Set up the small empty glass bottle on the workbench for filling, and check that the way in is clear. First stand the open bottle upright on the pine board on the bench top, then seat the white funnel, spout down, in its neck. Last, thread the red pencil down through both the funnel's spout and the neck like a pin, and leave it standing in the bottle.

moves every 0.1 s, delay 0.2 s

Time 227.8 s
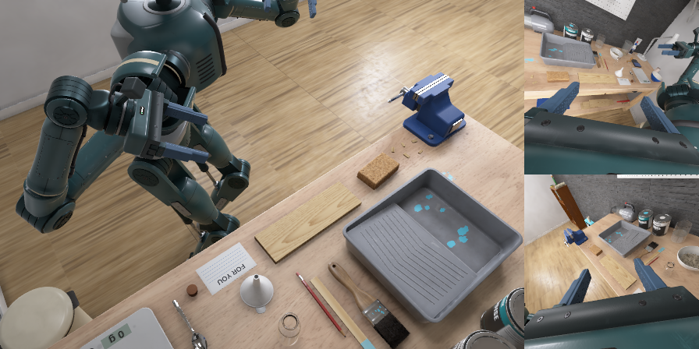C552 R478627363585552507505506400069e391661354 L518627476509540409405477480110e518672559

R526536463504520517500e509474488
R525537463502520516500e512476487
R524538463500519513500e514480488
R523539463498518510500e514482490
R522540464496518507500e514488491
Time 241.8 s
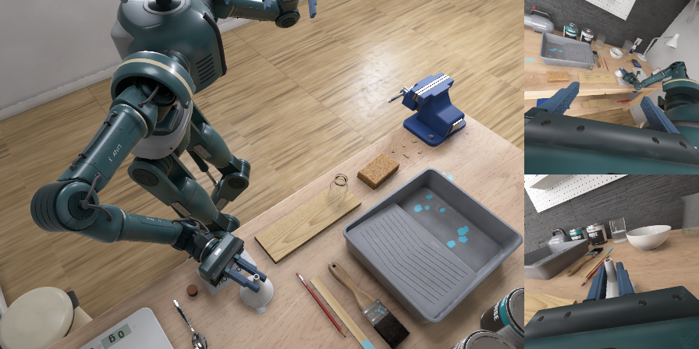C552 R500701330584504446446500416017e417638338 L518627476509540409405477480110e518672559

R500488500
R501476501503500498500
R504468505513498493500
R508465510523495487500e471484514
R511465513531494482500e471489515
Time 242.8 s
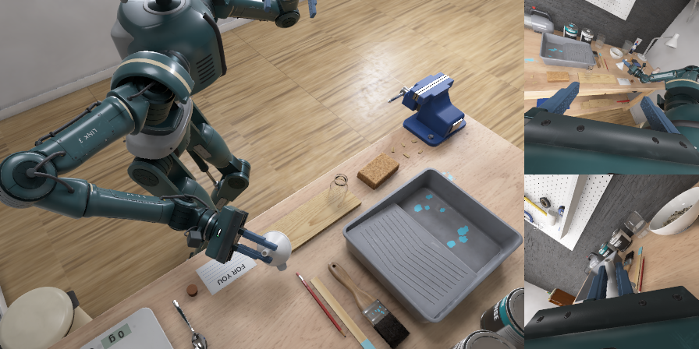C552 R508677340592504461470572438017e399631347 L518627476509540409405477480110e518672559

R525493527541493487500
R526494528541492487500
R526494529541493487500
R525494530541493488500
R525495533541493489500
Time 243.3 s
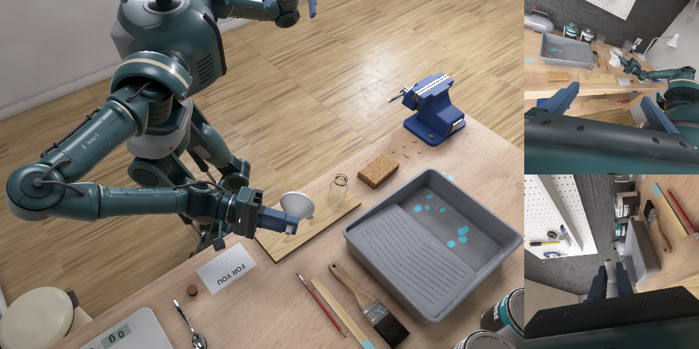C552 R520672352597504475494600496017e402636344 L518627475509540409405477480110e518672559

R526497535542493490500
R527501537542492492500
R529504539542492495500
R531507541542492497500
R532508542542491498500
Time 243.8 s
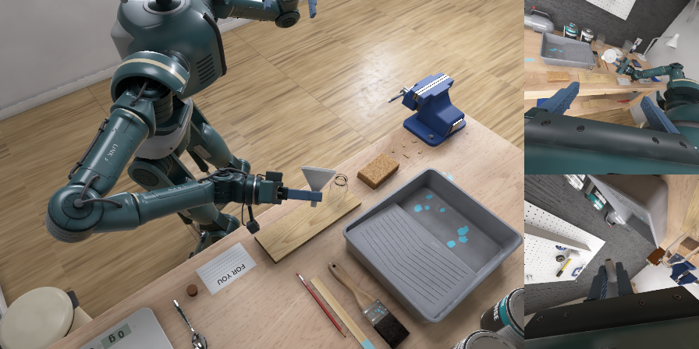C552 R534671370600500491506575566017e419643338 L518627475509540409405477480110e518672559

R531509540541491498500e557506499
R528508537539492498500
R522505529529494499500
R514504519519496500500
R506501508509498500500
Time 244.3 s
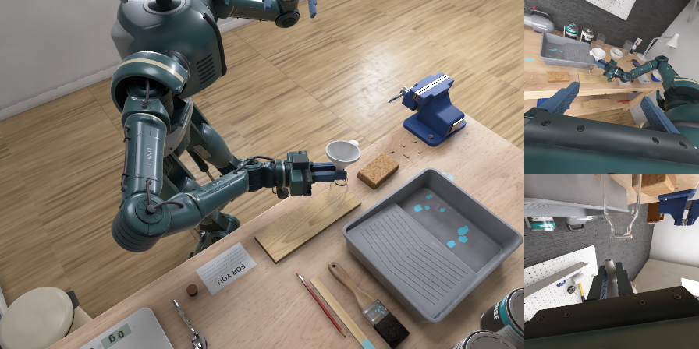C552 R550676392600497506494508599017e451647337 L518627476509540409405477480110e518672559

R501501502503499500500
hold
R500500500
hold
R500504499500500499500
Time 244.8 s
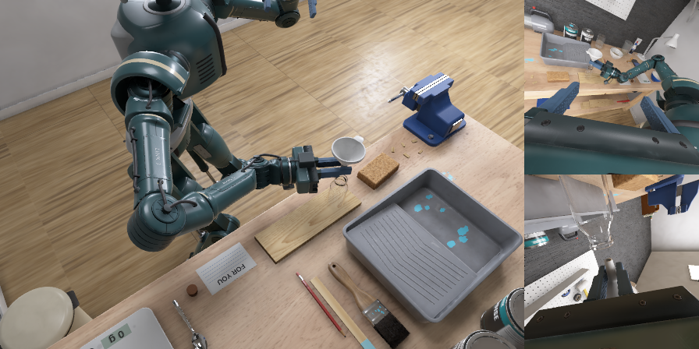C552 R552676394600496508492500600017e454648337 L518627476509540409405477480110e518672559

R500509498499500498500
R500513498499500498500
R500513498
R500512499
R500511500
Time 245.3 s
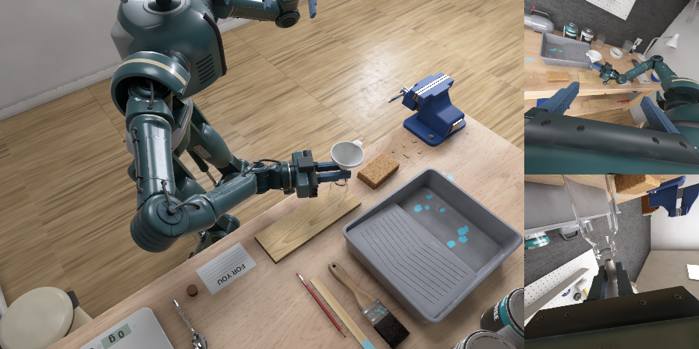C552 R552680393600494508492501600017e455650338 L518627475509540409405477480110e518672559

R500509501
R500505500500500500540
R500502499500500500540
R500501500500500500540
R500500500500500500540
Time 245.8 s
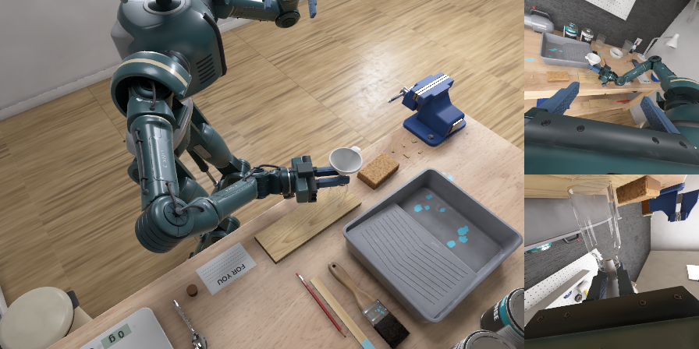C552 R552684393599494508492501600028e456651338 L518627476509540409405477480110e518672559

R500500500500500500539
hold
hold
hold
hold
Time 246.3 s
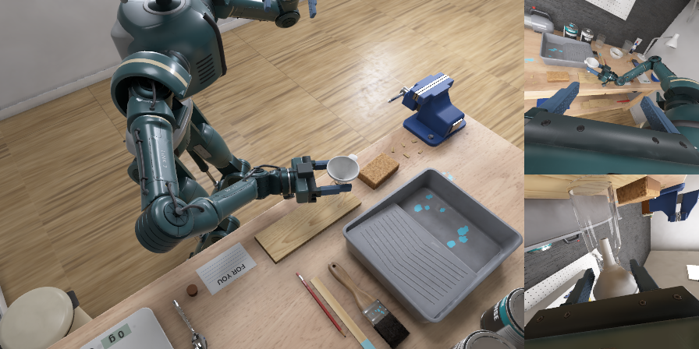C552 R552684393599494508492501600073e456651338 L518627476509540409405477480110e518672559

hold
hold
hold
R493500499
R483500498
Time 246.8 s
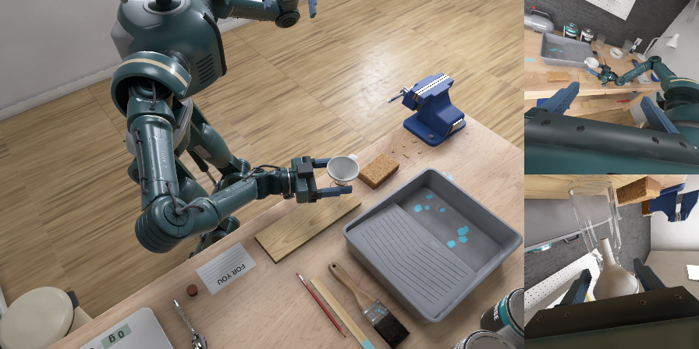C552 R552684393600494508492501600076e456651338 L518627476509540409405477480110e518672559

R469500496
R460500493501501501500
R463502486502505504500
R473505478504509508500
R486509470506514514500
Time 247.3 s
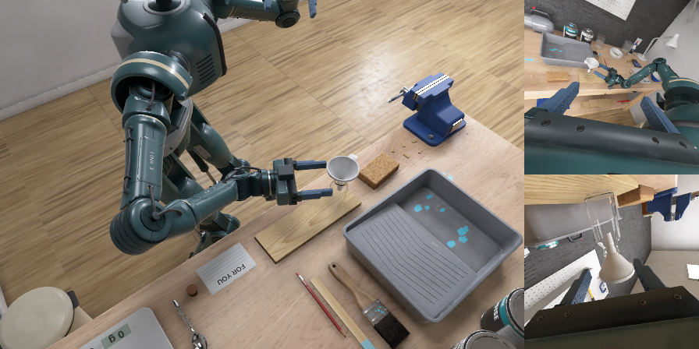C552 R537684390600496505495500600076e442649336 L518627476509540409405477480110e518672559

R496511464509519518500
R501512463509522520500
R501513463509523520460
R495514466509523519460
R488514469509524519460
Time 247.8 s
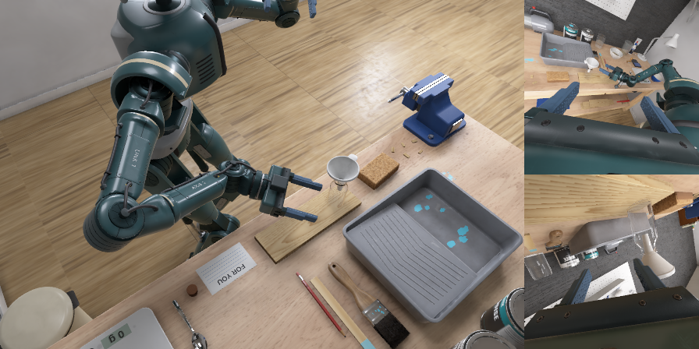C552 R534690372592528474530489595073e436646335 L518627475509540409405477480110e518672559

R481515470508525518460
R478517467507526518463
R480518462506525517500e509496499
R484517461506524515500e510496500
R487513469504518511500e507497500
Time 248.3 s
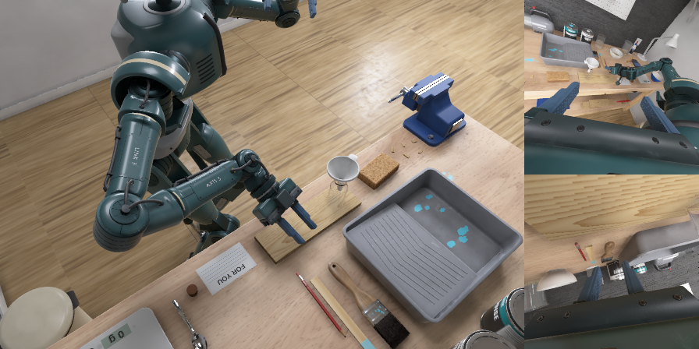C552 R525698355560559446570494571028e440645335 L518627476509540409405477480110e518672559

R489510481502512507500
R494504492501506503500
hold
R500500500
hold
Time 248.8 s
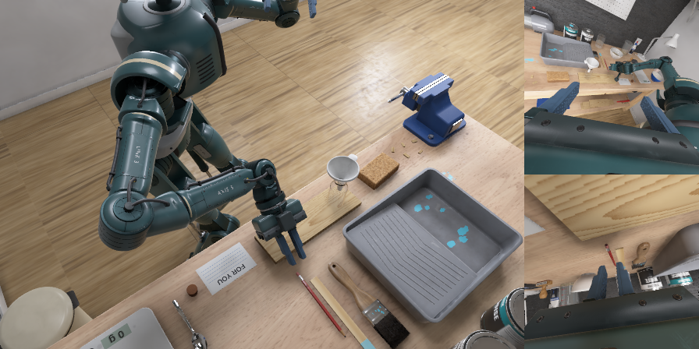C552 R520703346541568439583500556018e441644335 L518627476509540409405477480110e518672559

R500501500
R501503498
R502507496
R504514492
R505519489
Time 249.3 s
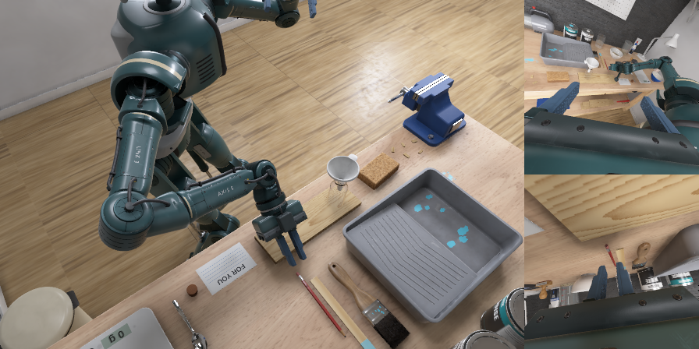C552 R521703345541568439583500556018e441644335 L518627476509540409405477480110e518672559

R505519490
R505516492
R504512494
R502509496
R501506498
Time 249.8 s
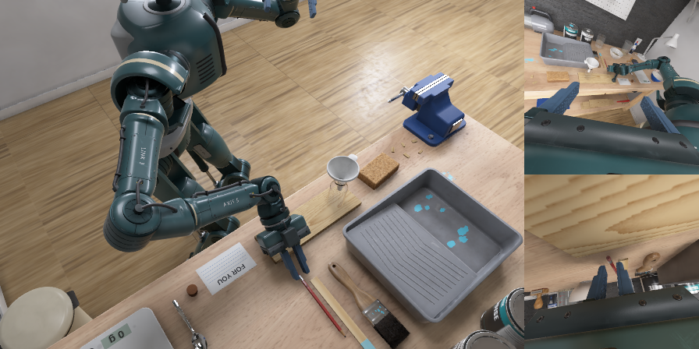C552 R523713340541568439583500555018e444646336 L518627476509540409405477480110e518672559

hold
R500501499
hold
hold
R500500500
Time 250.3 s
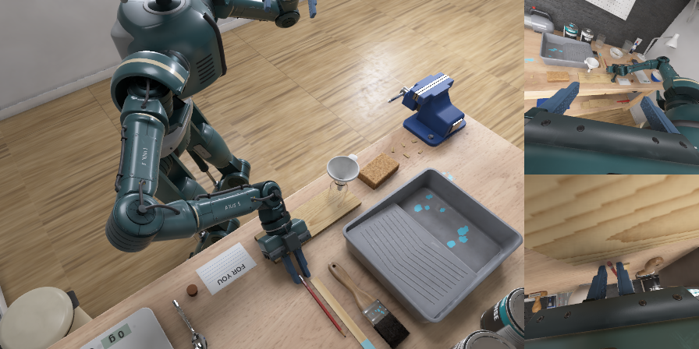C552 R524714339541568439583500556018e445646336 L518627476509540409405477480110e518672559

R500500500500500500482
hold
hold
hold
hold
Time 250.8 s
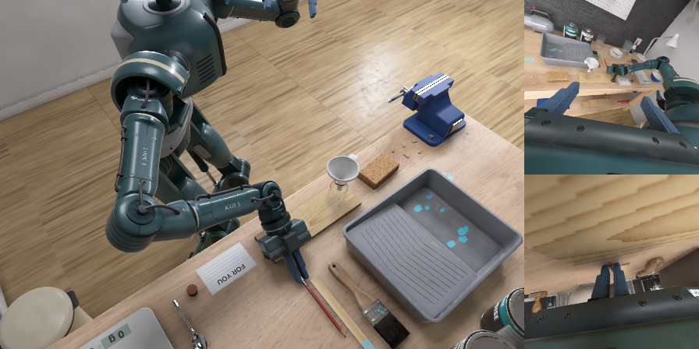C552 R524714339541568439583500556007e444646336 L518627476509540409405477480110e518672559

hold
R500499500
R500491500
R501480500500500501500
R501467501497495504500
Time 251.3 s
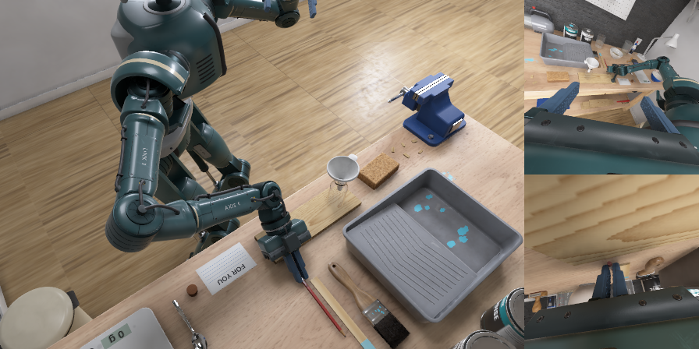C552 R524713339541568439583500556006e444646336 L518627475509540409405477480110e518672559

R502459501494489508500
R501458501489481514500
R502460502486474519500
R503461503484469522500
R503461504483468523500
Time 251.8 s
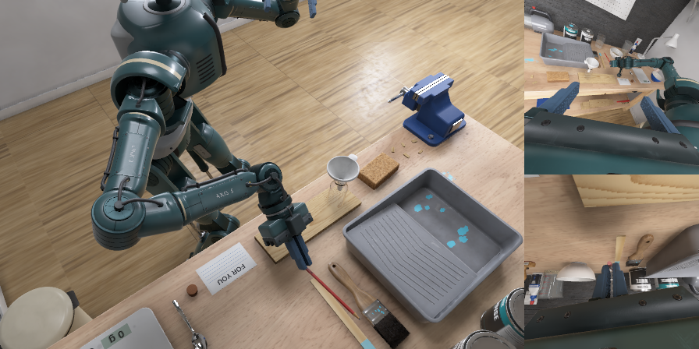C552 R524694340544567440564523573006e437643335 L518627476509540409405477480110e518672559

R502462504482469523500
R502462504483469522500
R504462505483469522500
R505462508482468521500
R506463513481468521500
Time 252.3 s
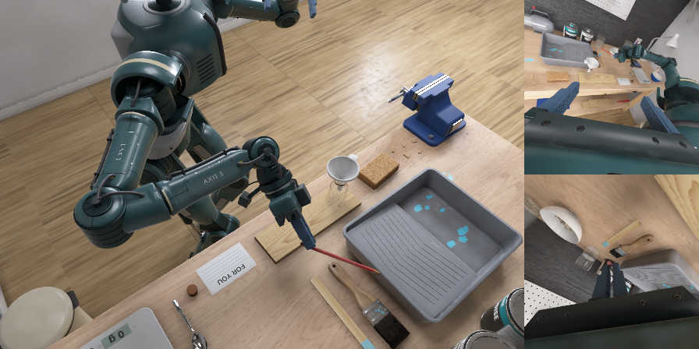C552 R525673342549569447500561579006e434641336 L518627475509540409405477480110e518672559

R508464516481468520500
R509465519481468519500
R510465520480468519500e519487501
R510465521480468519500e521482502
R510466522480468518500e523482504
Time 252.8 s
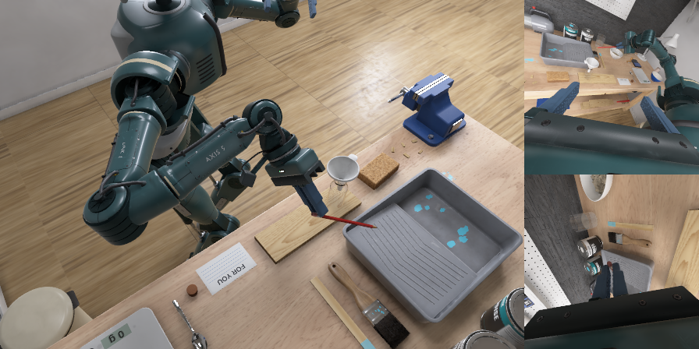C552 R529656350554570452444572542006e439639335 L518627475509540409405477480110e518672559

R511469524480468518500
R512472527480468518500
R515477533480469517500
R517484538480469515500
R519491543481469514500
